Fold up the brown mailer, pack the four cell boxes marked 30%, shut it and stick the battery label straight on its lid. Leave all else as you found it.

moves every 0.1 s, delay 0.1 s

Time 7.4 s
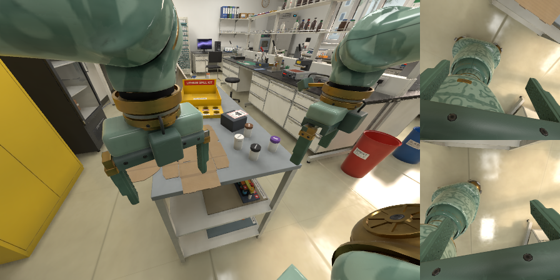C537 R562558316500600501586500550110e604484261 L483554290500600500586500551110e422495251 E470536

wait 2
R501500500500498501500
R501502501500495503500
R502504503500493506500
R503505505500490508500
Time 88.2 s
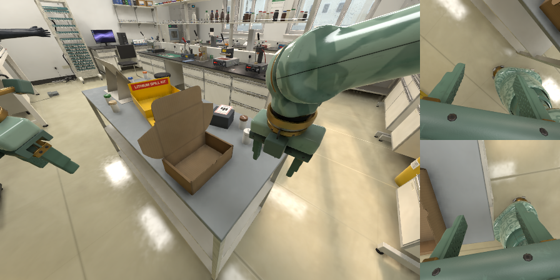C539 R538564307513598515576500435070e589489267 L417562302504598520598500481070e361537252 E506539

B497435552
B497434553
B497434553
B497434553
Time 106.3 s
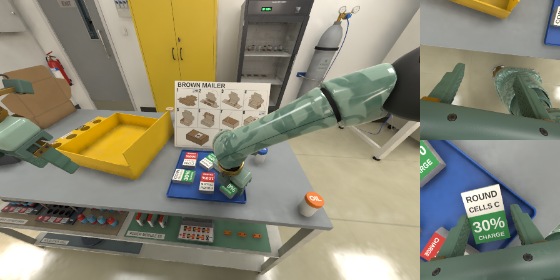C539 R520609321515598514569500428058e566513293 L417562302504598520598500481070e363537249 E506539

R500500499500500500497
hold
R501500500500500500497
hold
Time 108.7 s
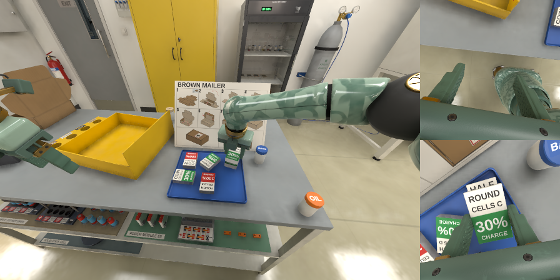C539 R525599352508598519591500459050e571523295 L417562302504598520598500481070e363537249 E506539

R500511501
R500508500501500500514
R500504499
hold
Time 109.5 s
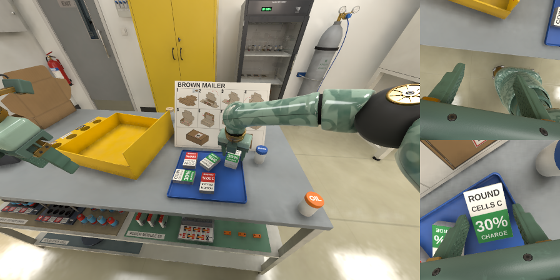C539 R525604353508598519592500460064e570527296 L417562302504598520598500481070e363537249 E506539

R500511499
R500508499
R500504499
hold
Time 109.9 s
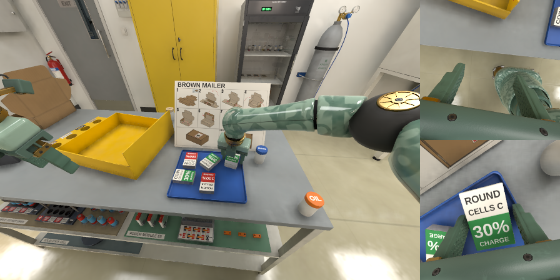C539 R525609353508598519592500460064e570530297 L417562302504598520598500481070e363537249 E506539

R500500500500500500497
hold
R500500500500500500497
hold
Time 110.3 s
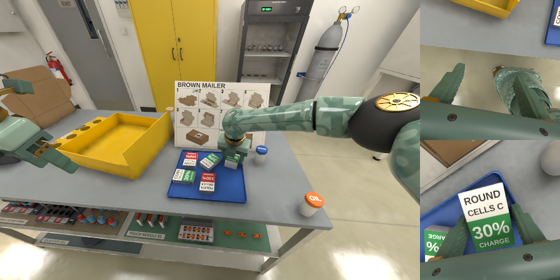C539 R525609353508598519592500460061e570530297 L417562302504598520598500481070e363537249 E506539

R500499499500500500497
hold
R501500500500500500497
hold
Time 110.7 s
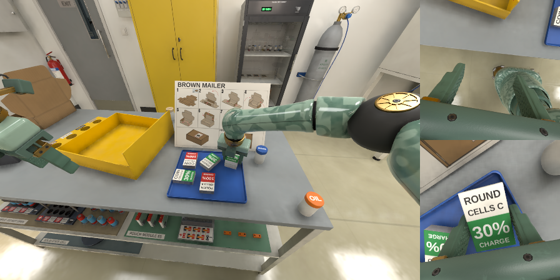C539 R525609353508598519592500460055e570530297 L417562302504598520598500481070e363537249 E506539

R500499500500500500497
R500499499
R500499499500500500497
hold
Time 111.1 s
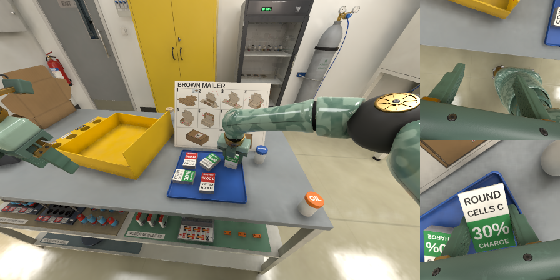C539 R525609353508598519592500460050e570530297 L417562302504598520598500481070e363537249 E506539

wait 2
R500479500
R501459499 L503501500500500500504
R506454493500498500500 L519508506
R512459486500497500500 L536516513500499500506
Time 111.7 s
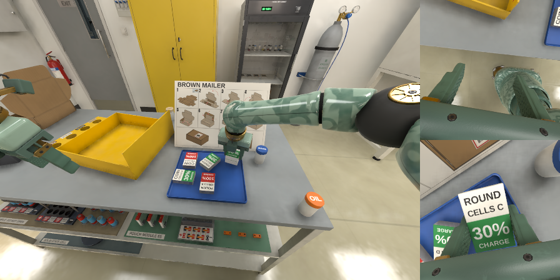C539 R525600353508598519592500461050e571525296 L417562302504598520598500481072e363537249 E506539

R519466479500495500500 L543519516
R524473471500494500500 L544520516500499500503
R526476467499493500500 L544520516
R527476467499493500500 L545520516501500500504
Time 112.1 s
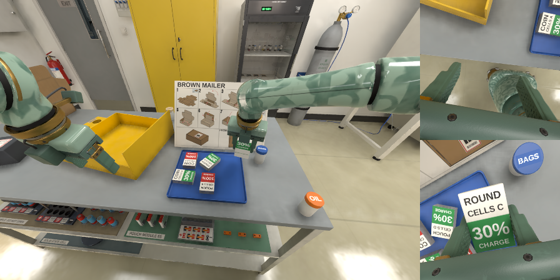C539 R533585344507598520595500467050e583514289 L434570308503598520598500482081e369531265 E506539

R527477467499493500500e534481473 L544520516
R527477466499493499500e533483471 L544520516501499499504
R527477467499493499500 L544519516
R527477467499493500500 L544520516500499499504
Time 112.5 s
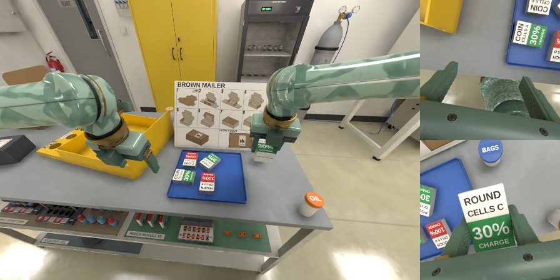C539 R544575330504598521598500478050e599506278 L454579316503598520599501483089e383528284 E506539

R527477467499493500500 L544520516
R525478469499494500500 L541518515
R515487480 L526511509
R505496493500499499500
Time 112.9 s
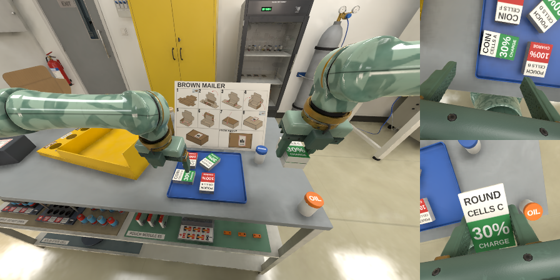C539 R555565316502598521599501489050e613504263 L472588323503598520599500484093e400530299 E506539

R499499499
R499499500499500500500
hold
R501500499500500500500
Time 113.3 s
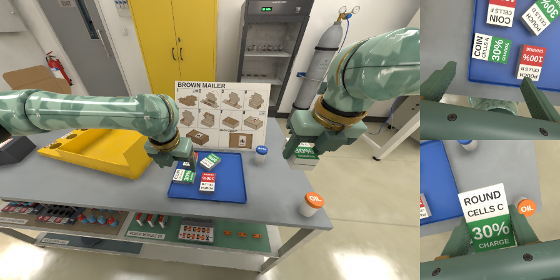C539 R557564314502598521599500490050e614504262 L475589324503598520599500484093e402530300 E506539

hold
hold
hold
hold
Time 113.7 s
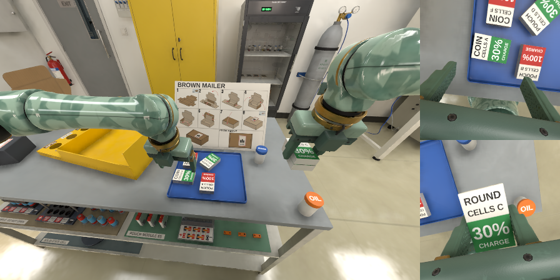C539 R557565314502598521599500490050e614504262 L475589324503598520599500484093e402530300 E506539

L502517513500499500500
L504534524500498500497
L504542521500498500500
R500499500 L502542514501498500500
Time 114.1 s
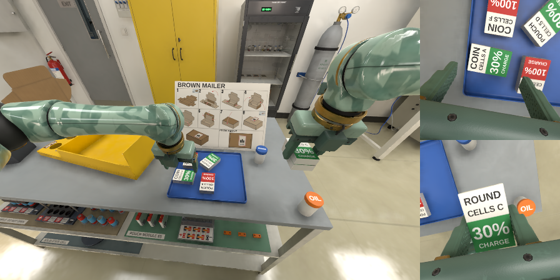C539 R557565314502598521599500490050e614504262 L476599330503598520599500486090e404535302 E506539

L501531506
L500519501
L500509500
hold
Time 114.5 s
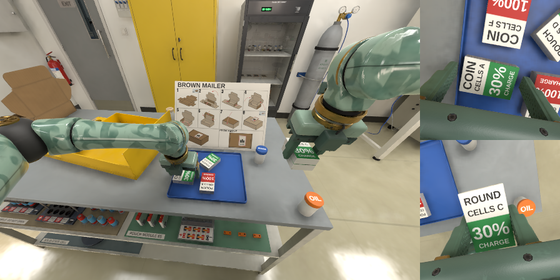C539 R557564314502598521599500490050e614504262 L476611333502598520599500487090e406544303 E506539

hold
L500499500500500500497
hold
L500499499500500500497
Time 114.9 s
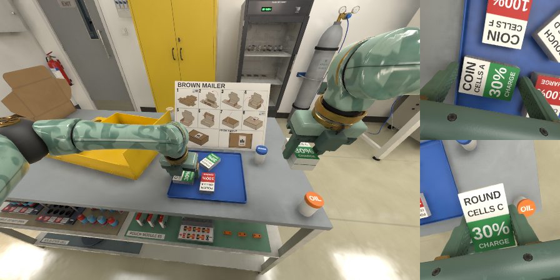C539 R557564314502598521599500490050e614504262 L476611333502598520599500487087e406545303 E506539

hold
L500500500500500500497
L500500500
L500499499500500500497
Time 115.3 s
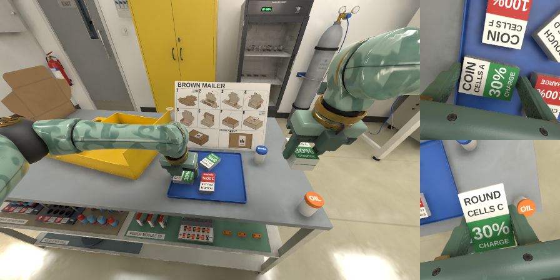C539 R557564314502598521599500490050e614504262 L476612333502598520599500487081e406545303 E506539

hold
L500499500501500500497
hold
L500500499500500500497
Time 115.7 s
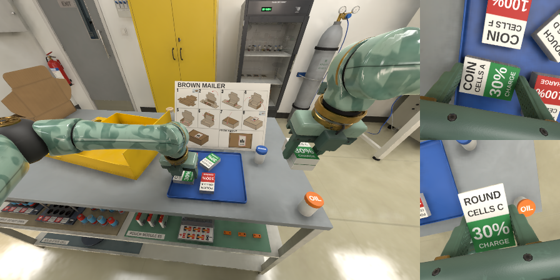C539 R557564314502598521599500490050e614504262 L476611333502598521599500487075e406544303 E506539

hold
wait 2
L500482500500500500497
L501467500500498500500
L505471503500494500500
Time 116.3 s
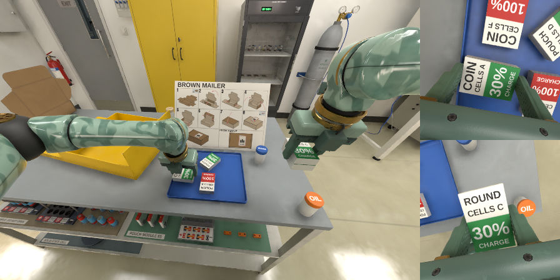C539 R557564314502598521599500490050e614504262 L476606333502598521599500487074e406543303 E506539

L509483507500490500500
L513493510499486500500
L515498512500483500500
L517499512500482500500
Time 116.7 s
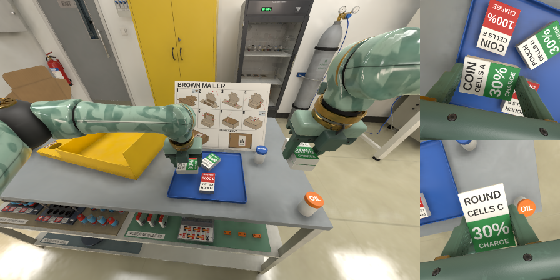C539 R557564314502598521599500490050e614504262 L481600337499598520600500505074e411536305 E506539

L517498512500481499500
L516499512500482500500
L517499512500482500500
L517499513501481500500
